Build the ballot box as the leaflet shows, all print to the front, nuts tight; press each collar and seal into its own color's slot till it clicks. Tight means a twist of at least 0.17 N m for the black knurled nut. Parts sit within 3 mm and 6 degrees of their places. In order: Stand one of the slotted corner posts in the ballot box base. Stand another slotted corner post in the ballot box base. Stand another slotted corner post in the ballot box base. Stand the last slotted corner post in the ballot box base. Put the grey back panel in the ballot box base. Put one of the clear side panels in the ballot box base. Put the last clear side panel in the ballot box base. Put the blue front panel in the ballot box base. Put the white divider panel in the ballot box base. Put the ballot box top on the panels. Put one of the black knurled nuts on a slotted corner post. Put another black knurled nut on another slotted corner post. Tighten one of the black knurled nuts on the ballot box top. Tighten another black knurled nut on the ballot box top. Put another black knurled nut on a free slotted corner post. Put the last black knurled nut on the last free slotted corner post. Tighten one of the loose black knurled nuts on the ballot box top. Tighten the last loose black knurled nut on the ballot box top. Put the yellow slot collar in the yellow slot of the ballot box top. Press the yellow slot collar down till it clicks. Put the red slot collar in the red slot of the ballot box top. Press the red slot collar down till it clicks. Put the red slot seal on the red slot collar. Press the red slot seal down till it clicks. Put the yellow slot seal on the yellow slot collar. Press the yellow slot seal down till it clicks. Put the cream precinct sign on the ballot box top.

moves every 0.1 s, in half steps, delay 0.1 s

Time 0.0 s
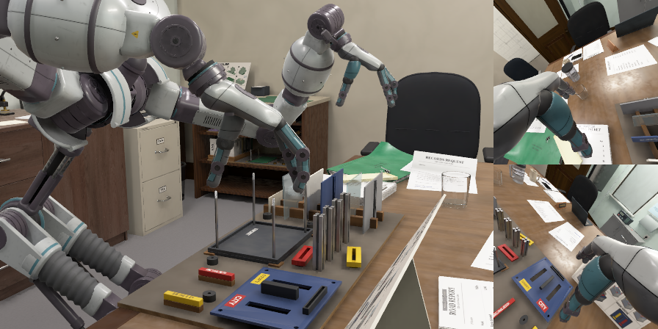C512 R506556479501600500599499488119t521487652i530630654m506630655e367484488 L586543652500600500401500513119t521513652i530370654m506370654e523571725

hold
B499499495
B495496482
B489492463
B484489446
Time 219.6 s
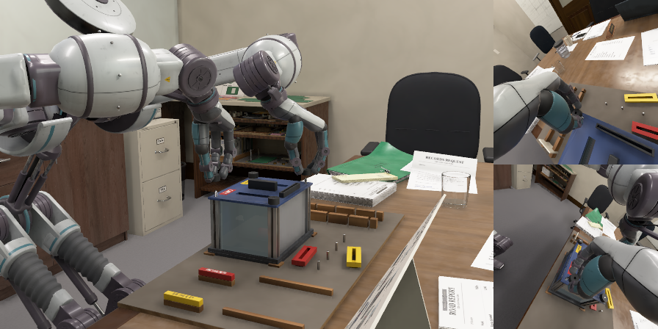C512 R484568549501600500540500592017t522538654i534576654m509575655e381518465 L536575579500600500407500463017t521460653i533422654m509423655e527511681

R502502513500460500500
R501506511501458502500
R501508511499458503500e549502509
R502510508498460501500e545502509
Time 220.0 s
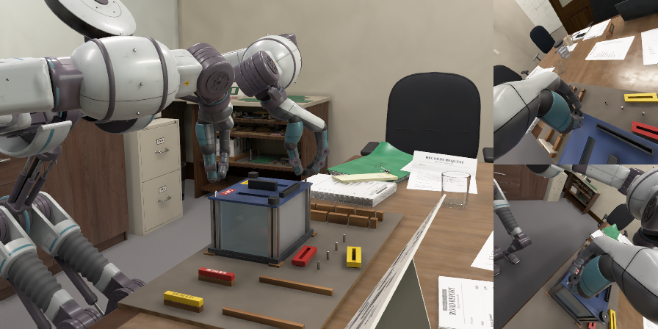C512 R485569551501600500512500599017t522538654i534576654m509575655e390520467 L536574578500600500407500463017t521460653i533422654m509423655e527510681

R501512506500460500500e543504510
R501514502500462500500
R503512501500462500500 Lm499504498
R501510502498468501500
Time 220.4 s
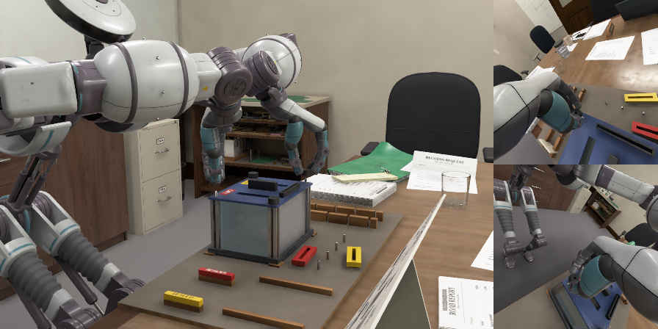C512 R485571552501600500488500599017t522538654i534576654m509575655e396521468 L536574579500600500407500463017t521460653i533422654m509423655e527510682

R501508502498474501500
R500508500498482501500
R500508500501486502500
Re505496502 Lt500496499i500502500m500502499
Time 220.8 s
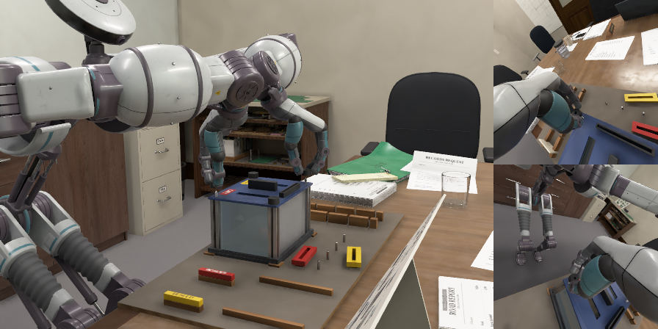C512 R485573552501600500471501596017t522538654i534576654m509575655e402523470 L536574579500600500407500463017t521460653i533422654m508423654e527510681

R500502500
hold
hold
hold
R501504502 L498506496e499494498
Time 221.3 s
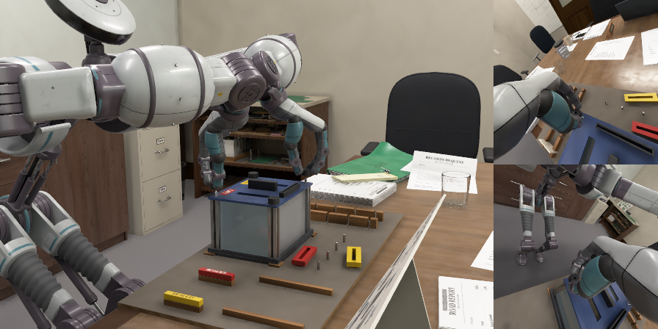C512 R485573552501600500469500595017t522538654i534576654m509575655e403522470 L536574579500600500407500463017t521460653i534422655m508423654e527510682

R501510502 L496512496e496484493
R500510500
R500508500
R500506500
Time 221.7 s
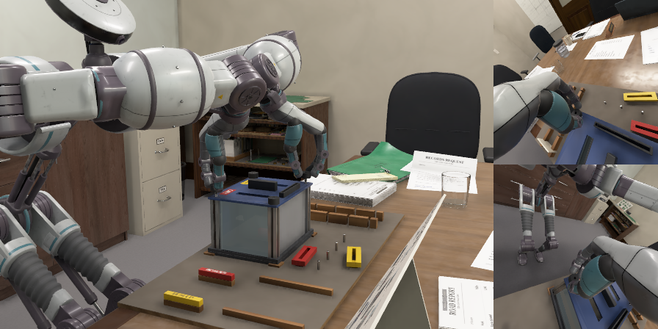C512 R485575552500600500469500595017t522538654i534576654m509575655e403523470 L536576578500600500407500463017t521460653i534422655m508423654e527508681

R500506500
R500508500
R500510500
R500508500
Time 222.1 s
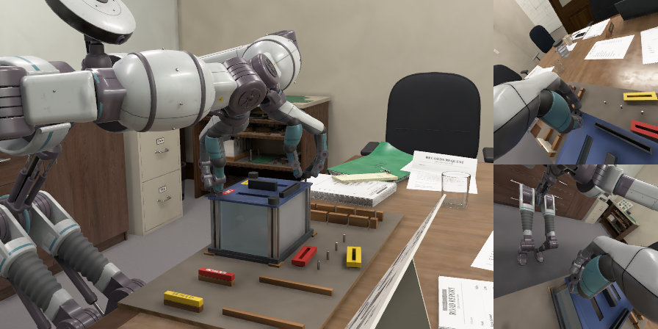C512 R485576552501600500469500595017t522538654i534576654m509575655e403524470 L536576578500600500407500463017t521460653i534422655m508423654e527508681

R500506500
hold
hold
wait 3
Le497490499
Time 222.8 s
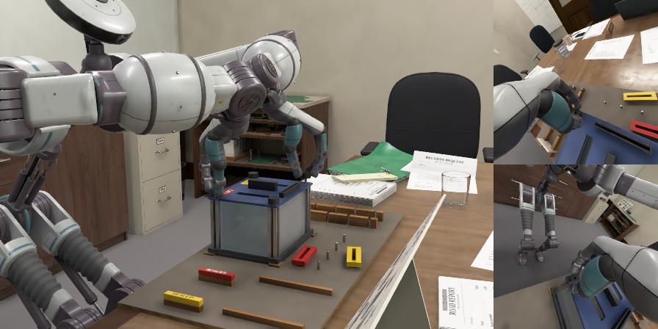C512 R485577552501600500469500595017t522538654i534576654m509575655e403524470 L536576578500600500407500463017t521460653i534422655m508423654e527508681

Le495480498
L500502500e494478496
L500502500e495480498
L500506500e496488497
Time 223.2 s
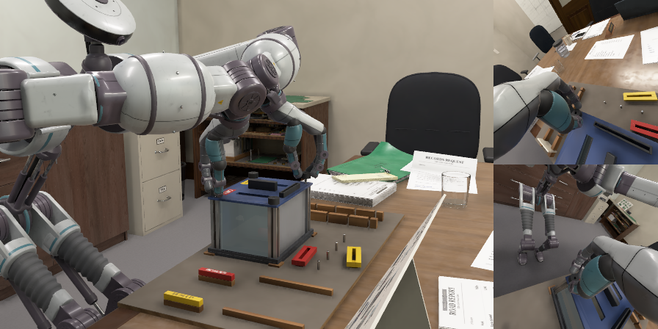C512 R485577552501600500469500595017t522538654i534576654m509575655e403524470 L536577578500600500407500463017t521460653i534422655m508423654e526504680

L500506500
L500508500
L500506500
L500508500
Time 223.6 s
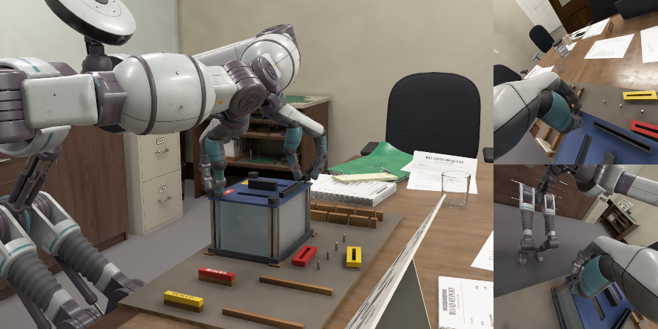C512 R485577552501600500469500595017t522538654i534576654m509575655e403524470 L536578578500600500407500463017t521460653i534422655m508423654e526504680

L500506500
L500504500
Lt499496499
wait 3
R498502501500538500500t501510497i499496499m500496498e458492487 L501502502500542500500t500494499i499503499e499500547
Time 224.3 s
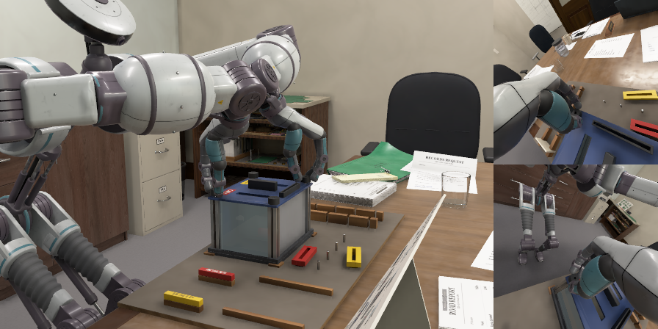C512 R485577552501600500469500595017t522538654i534576654m509575655e403524470 L536579578500600500407500463016t521459653i534422655m508423654e526505680

R497502499500578500500t501511497m500495498 L504500503500586500500i499504499m501503499
R496500500499600498500i499496499e399486476 L503498505498608501500t501493498e491514622
R498500501499600498500 L503500505498608501500t500491497m500503499
R498500501502594499500t503510497e416476488 L504498503497600499500i500503499m500504499e485526610
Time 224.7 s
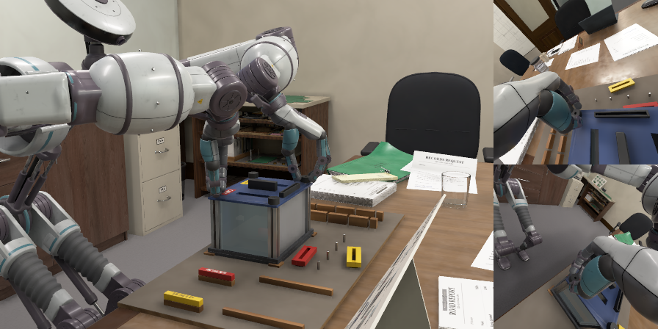C512 R485577552500600499519501598015t520539653i534575654m509575655e387521466 L536579578499600501402499518016t522460653i533424654m509423654e525507699

R498500501504584498500 L504500503496592500500t499491498
R498500501501578497500 L503498501496586502500e483512573
R498500501501574497500 L503498501496580502500
R498500501501572497500 L503498501496578502500e489514541
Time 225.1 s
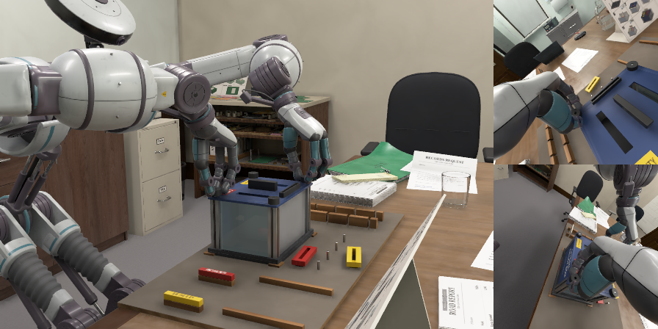C512 R485577552499600499570501571015t520539653i534574654m509575655e376516465 L536579579500600501432499573015t522459654i534424654m509424654e522510714

R499500503499570498500t504510497e486492498 L504500500496576502500
R499500503499568498500e504516498 L504498498498572501500
R499500503499566498500e518536496 L504498498498570501500e507546505
R499500503499566498500 L503500496499572503500e515578495
